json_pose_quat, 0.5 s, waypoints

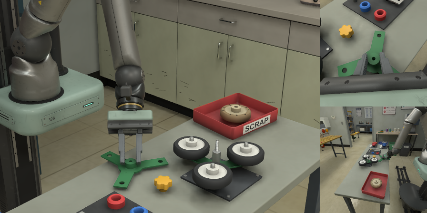R 504 -56 28, 52 -52 -67, -71 -71 0, 28. Camera 1284 -805 662, -61 67 -42, 74 67 0
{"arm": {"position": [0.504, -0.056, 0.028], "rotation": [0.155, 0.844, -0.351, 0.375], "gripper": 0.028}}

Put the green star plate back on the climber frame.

{"arm": {"position": [0.518, -0.046, 0.126], "rotation": [0.154, 0.844, -0.351, 0.376], "gripper": 0.018}}
